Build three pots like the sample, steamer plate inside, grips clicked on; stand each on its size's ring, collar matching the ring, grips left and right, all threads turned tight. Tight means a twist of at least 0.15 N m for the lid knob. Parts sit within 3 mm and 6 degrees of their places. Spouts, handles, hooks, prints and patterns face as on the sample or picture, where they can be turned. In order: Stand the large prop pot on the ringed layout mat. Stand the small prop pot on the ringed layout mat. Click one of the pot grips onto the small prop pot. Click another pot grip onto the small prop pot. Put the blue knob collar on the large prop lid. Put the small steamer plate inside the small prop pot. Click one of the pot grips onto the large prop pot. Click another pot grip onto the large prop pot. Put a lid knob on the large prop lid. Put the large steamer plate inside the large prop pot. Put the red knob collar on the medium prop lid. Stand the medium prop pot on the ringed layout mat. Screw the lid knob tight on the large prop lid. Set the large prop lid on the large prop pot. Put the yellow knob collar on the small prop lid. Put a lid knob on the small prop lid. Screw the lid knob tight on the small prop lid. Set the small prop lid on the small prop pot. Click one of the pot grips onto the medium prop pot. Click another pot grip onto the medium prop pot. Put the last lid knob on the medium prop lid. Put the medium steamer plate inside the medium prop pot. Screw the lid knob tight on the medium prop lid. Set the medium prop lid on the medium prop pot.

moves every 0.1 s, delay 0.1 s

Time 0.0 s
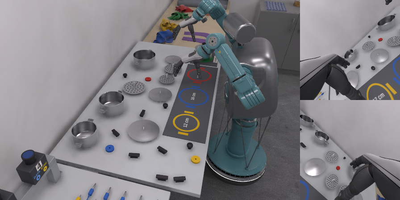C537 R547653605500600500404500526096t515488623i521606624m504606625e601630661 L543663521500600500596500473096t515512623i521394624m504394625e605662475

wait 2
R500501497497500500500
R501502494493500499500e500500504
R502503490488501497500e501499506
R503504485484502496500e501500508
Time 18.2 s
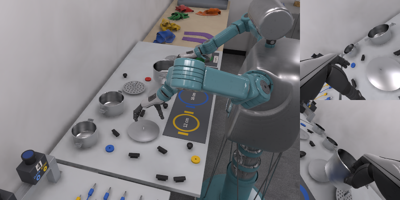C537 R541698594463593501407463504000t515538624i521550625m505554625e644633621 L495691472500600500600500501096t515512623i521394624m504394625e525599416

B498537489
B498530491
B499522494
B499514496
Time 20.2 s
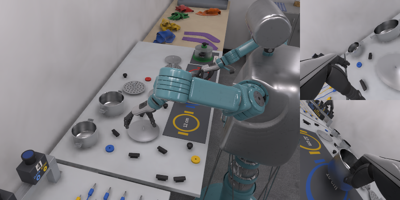C537 R576710577469595499405469494000t516539624i520551626m504553624e674637594 L487691461500600500600500498096t515512623i521394624m504394625e513599402

R518504498500498500500
R508502499500499500500
Rt504522491
R500499500
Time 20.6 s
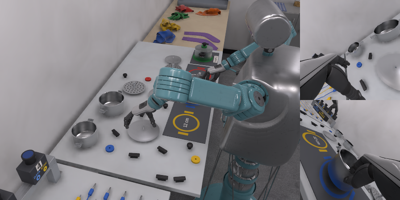C537 R583712576471596498405470492000t516539624i520551626m504553624e681636589 L487691461500600500600500498096t515512623i521394624m504394625e513599402

hold
hold
R501503500500497501500
R500506501499494501500
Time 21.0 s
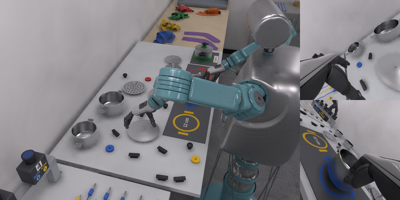C537 R583712576471596498405471492000t516539624i520551626m504553624e681636589 L487691461500600500600500498096t515512623i521394624m504394625e513599402

R500509501499495501500
R500510501
R500508501t503522490m500494496
R500506500501500501500
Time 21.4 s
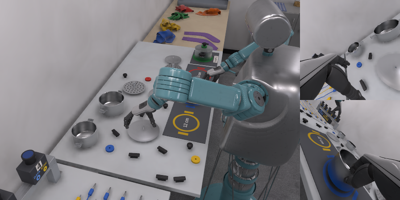C537 R583717576471595495405470486000t516539624i520551626m504553624e678637591 L487691461500600500600500498096t515512623i521394624m504394625e513599402

hold
R500501500500500501500
hold
hold
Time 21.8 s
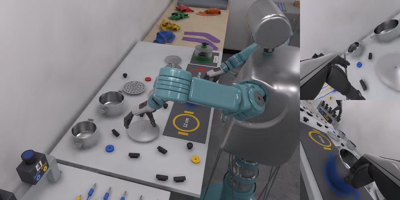C537 R583718576471595495406470486000t515539624i520551626m503553624e678638591 L487691461500600500600500498096t515512623i521394624m504394625e513599402

R500499500500500500500t502517494i500491497m501495498
Rt501506498i500497499m500498499
Rt500499500i499500500m500501500
R501499500t500499500i499501500
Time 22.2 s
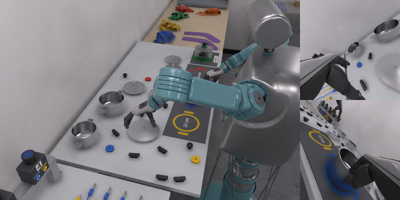C537 R583718576471596495405471486000t515537624i520552626m503553624e677638592 L487691461500600500600500498096t515512623i521394624m504394625e513599402

Rt500500499i500502500m500502500
Rt500499500i500502500m500503500
Rt501496499i500509500m500506500
Rt501491500i500518499m500509501
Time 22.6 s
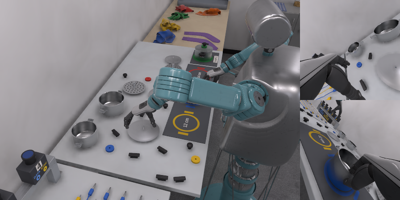C537 R583718576471596495406470486005t514534624i520552626m503556624e678638591 L487691461500600500600500498096t515512623i521394624m504394625e513599402

Ri501517499
Rt500496500i501507499
Rt500501500i501499500m501502500
hold
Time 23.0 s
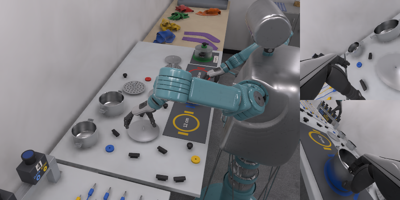C537 R583718576471595495406470486024t515527624i521568625m503564625e678638591 L487691461500600500600500498096t515512623i521394624m504394625e513599402

hold
Le499505496
Le497515489
Le495522485
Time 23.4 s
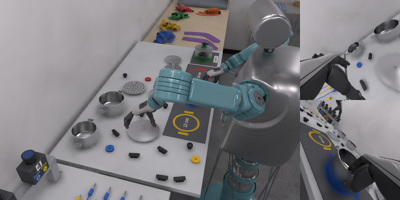C537 R583718577471595495406470486022t515528624i521566625m504565625e678638591 L487691461499600500600501497096t515512623i521394624m504394625e513600401

Le496524485
Le497520488
hold
hold
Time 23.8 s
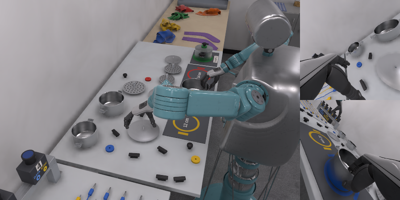C537 R583718576471595495406470486022t515528624i521566625m504565625e678638591 L487691461500600500600500498096t515512623i521394624m504394625e512609395

hold
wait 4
Re498498502
hold
hold
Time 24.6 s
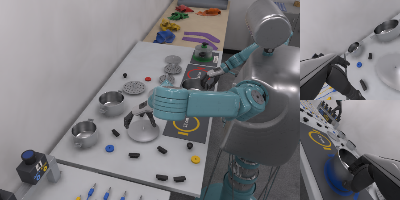C537 R583718576471595495406470486022t515528624i521566625m504565625e678637592 L487691461500600500600500498096t515512623i521394624m504394625e512609395

hold
Re499500501
hold
Re500500501
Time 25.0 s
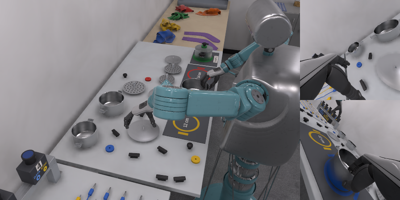C537 R583718576471595495406470486022t515528624i521566625m504565625e677637592 L487691461500600500600500498096t515512623i521394624m504394625e511609395

Re500500501
Re500500501
Re500500501
Re499500501
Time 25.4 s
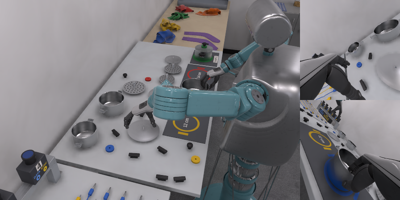C537 R583718576471595495406470486022t515528624i521566625m504565625e677637592 L487691461500600500600500498096t515512623i521394624m504394625e511609395

Re499500500
Re500500501
Re500500500
Re500500500
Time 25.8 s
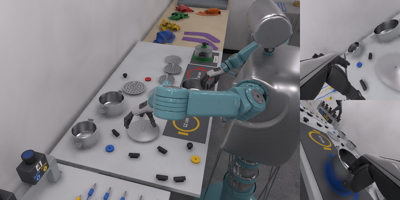C537 R583718576471595495406470486022t515528624i521566625m504565625e677637592 L487691461500600500600500498096t515512623i521394624m504394625e511609395

Re500500500
Re500500500
Re500500500
Re492492505
Re492491505
Re491490505
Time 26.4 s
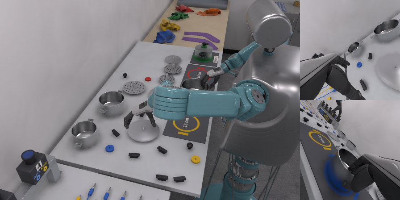C537 R583718576471595495406470486022t515528624i521566625m504565625e677637592 L487691461500600500600500498096t515512623i521394624m504394625e511609395

Re490489506
Re490489506
Re490489506
Re490489506
Re490489506
Re490489506
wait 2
R500498500 L497501501t500498501i500502501m500503500
R500495500 L494502503500499501500t500492501i500508501m500508500
R500491499 L490503505500498502500t500489501i500511501m500512500
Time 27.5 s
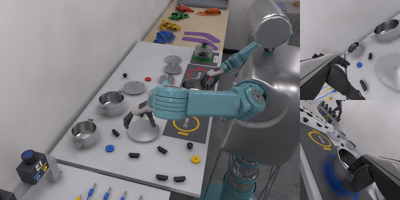C537 R583717576470595495406470486022t515528624i521566625m504565625e677637592 L486691462499600500600501498096t515510624i521396625m504396625e511609395

R500487500 L486504506500498502500t500488500i500512500m500512500
R500481501500501499500 L480507509500497502500t500488500i500511500m500512500
R499476501 L473509512500496504500t500488500i500511500m500512500
R495474503500502497500 L468510514500495505500t500486500i500512500m500512500
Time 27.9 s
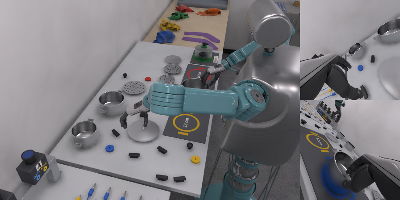C537 R583711576471595496405470487022t515528624i521566625m504565625e679634591 L479693465496600500600504502068t515495624i521412626m504411625e509610400

R490475505501506494500 L465510515500494505500t500488500i500511500m500512500
R485478507501508492500 L464511516500494505500t500489500i500512500m500512500
R482480510501509492500 L464511516500495505500t500491500i500505500m500505500
R480483512500509492500 L464511516500495505500t500498500i500506500m500505500
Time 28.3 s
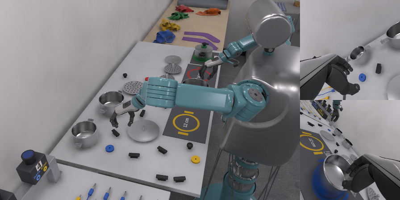C537 R579701579479598499402479495022t515528624i521566625m504565625e678630591 L464698471490599499599510510039t515480624i521427626m504427625e506613412

R479484513500509492500 L467510515500495505500t500497500e496510531
R484489509500506494500 L479507509t500496499i500505499m500502499e498505524
R493495504500503497500 L492502503500499502500t501482496i500512497m500506498
Lt500498500i500502500m500501500
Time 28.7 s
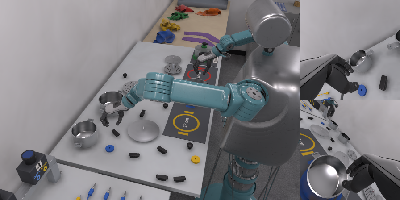C537 R572696583489599500401489505022t515528624i521566625m504565625e672636594 L453702476485599498598515515029t515475624i521432625m504430625e504616423

L501500499t501491498i500505499m500504500
Lt499508502i500493501m500498501
hold
hold
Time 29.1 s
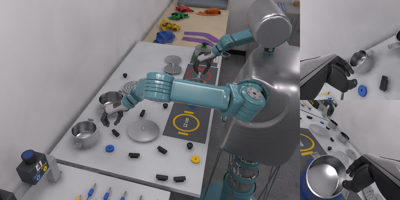C537 R572696583489599500401489506022t515528624i521566625m504565625e672636595 L453702476484599498597516516022t515470624i521434625m504432625e504616424

hold
R500500501
hold
hold
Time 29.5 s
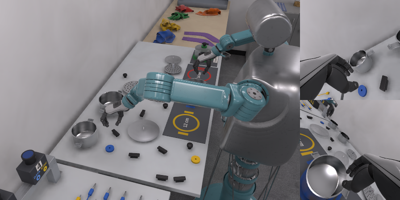C537 R572696583489599500401489506022t515528624i521566625m504565625e672636595 L453701476484599498597516516030t515475625i521431625m504431625e504616424

hold
L501499496500501500500
L504497490500503500500
L508495480500506500500
L511493470500509499500
